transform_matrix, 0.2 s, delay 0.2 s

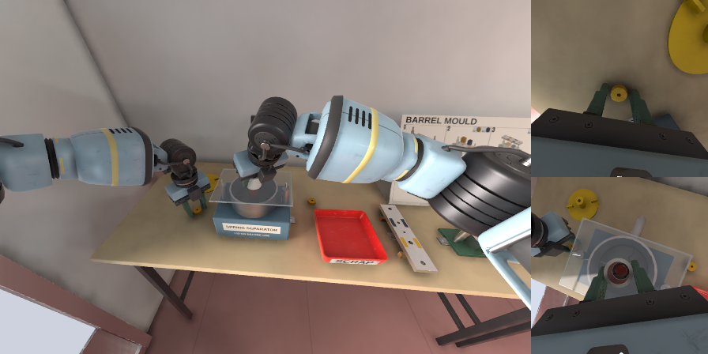R 590 51 163, 40 23 -89, 51 -86 0, 41. L 604 247 18, 0 0 -100, 74 -67 0, 39. Base. Head 2 39. Camera 224 4 467, 78 3 -63, 4 -100 0
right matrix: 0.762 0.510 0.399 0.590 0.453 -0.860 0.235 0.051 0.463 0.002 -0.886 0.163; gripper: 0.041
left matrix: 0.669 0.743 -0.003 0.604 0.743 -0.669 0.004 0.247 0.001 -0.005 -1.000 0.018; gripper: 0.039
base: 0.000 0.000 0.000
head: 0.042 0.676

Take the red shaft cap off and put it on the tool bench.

right matrix: 0.773 0.489 0.405 0.586 0.437 -0.872 0.220 0.027 0.461 0.007 -0.888 0.202; gripper: 0.032
left matrix: 0.813 0.583 -0.001 0.605 0.583 -0.813 0.003 0.243 0.001 -0.003 -1.000 0.087
